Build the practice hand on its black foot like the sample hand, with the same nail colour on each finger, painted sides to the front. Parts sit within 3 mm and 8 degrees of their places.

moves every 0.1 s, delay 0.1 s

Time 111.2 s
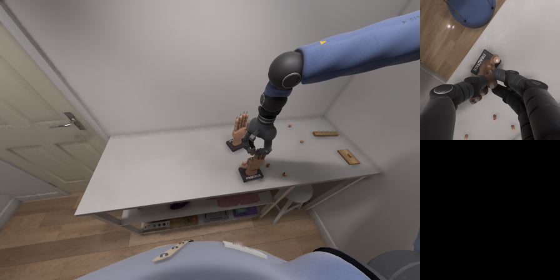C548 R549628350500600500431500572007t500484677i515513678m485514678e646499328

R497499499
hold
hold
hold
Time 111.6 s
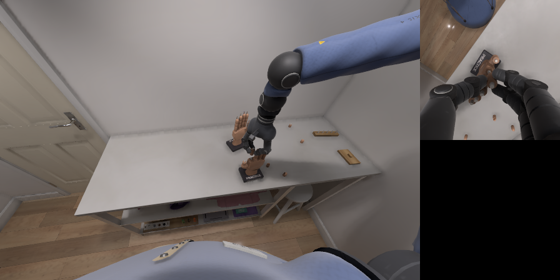C548 R549628350500600500431500572007t500484677i515513678m485514678e646499329

R501502499499500500500t500505498i500497499
R503506499499500501500
R503511499
R503513499499500501500
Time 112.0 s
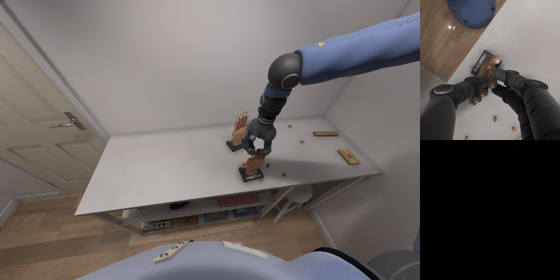C548 R550630350499600499431500572007t500485677i515514679m485514678e648502329

R501511499
R499508499
R498504498
R499502498
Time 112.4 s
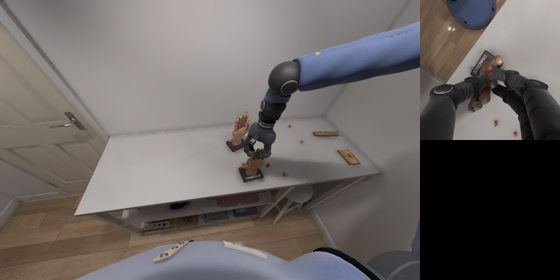C548 R551635350498600498431500572007t500485677i515514679m485514678e648506330

R499501499
R499501499
R499502499t500503498
R499502499
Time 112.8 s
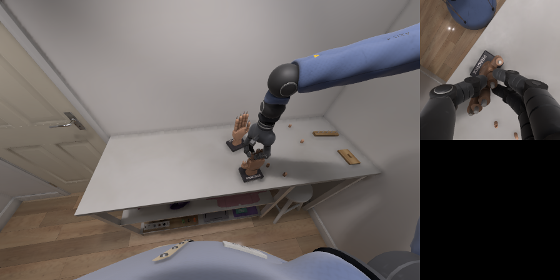C548 R551636350498600498431500572007t500485677i515514679m485514678e648507330

R498501499
R498501499t500504499i500497499m500498499
hold
hold
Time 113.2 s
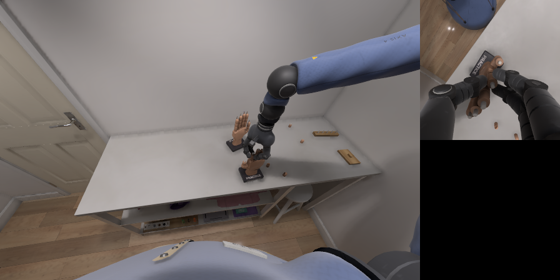C548 R551637350498600498431500572007t500484676i515514679m485514678e648507330

hold
R499500499
R499502498e501501499
hold
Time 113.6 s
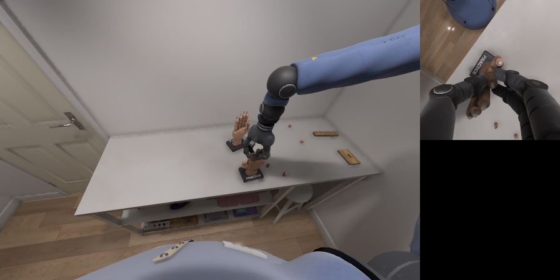C548 R551638350498600498431500572007t500484677i515514679m485514678e648507331

Rt500502499i500498499
Rt500501500i500499500m500499500
Rt500499500i500501500m500501500
Rt500498500i500502500m500503500
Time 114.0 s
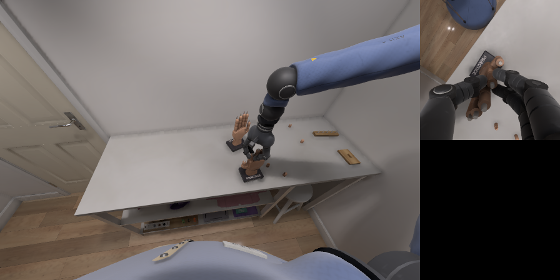C548 R551638350498600498431500572008t500484677i515514679m485514678e648507331

Rt500497500i500504500m500504500
Rt500496500i500505500m500505500
Rt500496500i500506500m500505500
Rm500503500
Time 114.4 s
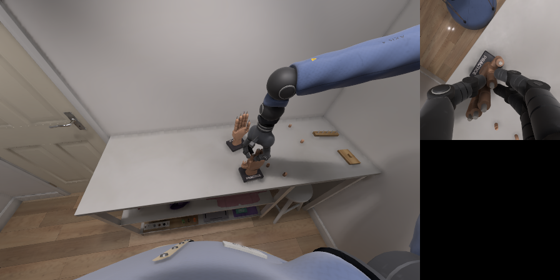C548 R551638350498600498431500572016t500480677i515518679m485519678e648507331

Ri500502500m500501500
hold
R499498499t500499500i500501499m500501500
R498490499
R498478499t500499500
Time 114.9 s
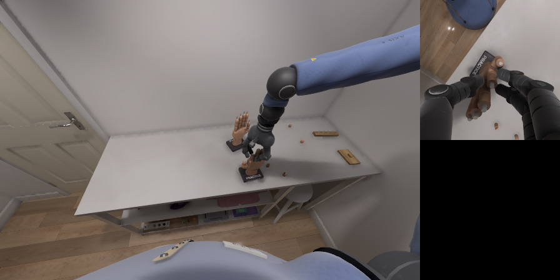C548 R551637350498600498431500572021t500478677i515521678m485521678e648506330

R499461500
R501448502e508472476
R505443506e509470472
R509446510e511476472
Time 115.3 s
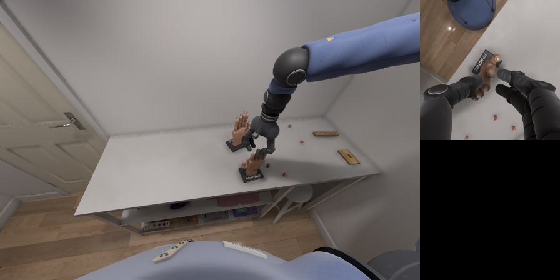C548 R551619351498600499431500572022t500477677i515522678m485521678e650494321

R515461516500501500500e512487477
R520477521
R526491526
R531497531
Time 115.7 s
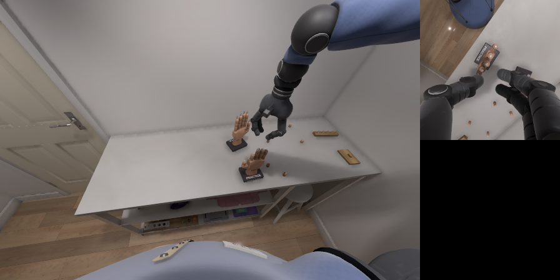C548 R559605359498600499431499573022t500477677i515522678m485521678e656492313

R536499536500501499500e511508492
R540498540e509506493
R543498543e508507495
R547498546502501498500e506508498
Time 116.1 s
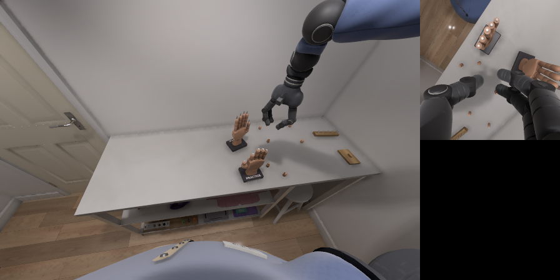C548 R576605376497600498432500573022t500477677i515522678m485521678e660495310

R550499550e502507502
R550499550e499506505
R550499550501501499500e496505509
R550499549e493505513
